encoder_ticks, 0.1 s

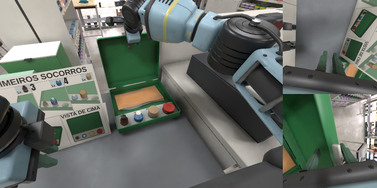R joints 129 12 -95 50 73 -60 -49, 795 -116 1065, 69 4 -72, 72 5 69, 57. L joints 150 40 -97 138 -71 83 10, 331 140 1030, 14 2 -99, 99 7 14, 16. Torso joints 394. Base. Head -15 45. Camera 198 -21 1300, 68 -18 -71, -26 -97 0
3511,2182,972,2614,2875,1367,1486,57,3752,2504,947,3621,1240,2998,2163,16,394,0,0,2048,1877,2561

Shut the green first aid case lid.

3530,2247,964,2759,2837,1347,1575,57,3753,2504,948,3622,1241,2998,2163,16,394,0,0,2048,1876,2560
